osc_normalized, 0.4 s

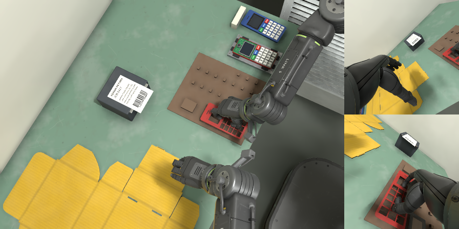R 501 -18 825, 0 14 -99, 100 -5 0, 18, tips 14 18 91, 14 60 92, 6 37 55, -8 33 50, -17 33 45. L 484 177 1011, 0 0 -100, -100 0 0, 81, tips 13 10 103, 18 -89 104, 3 -90 105, -11 -90 102, -24 -88 86. Camera 378 309 2010, 22 -22 -95, -88 -47 -9

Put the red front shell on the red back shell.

[0.020, -0.253, 0.118, 0.010, -0.007, 0.014, 0.92, 0.000, 0.000, 0.000, 0.000, 0.000, 0.000, 0.000, 0.000, 0.000, 0.000, 0.000, 0.000, 0.000, 0.000, 0.000, 0.000, 0.000, 0.000, 0.000, 0.000, 0.000, -1.00, 0.000, 0.000, 0.000, 0.000, 0.000, 0.000, 0.000, 0.000, 0.000, 0.000, 0.000, 0.000, 0.000, 0.000, 0.000]
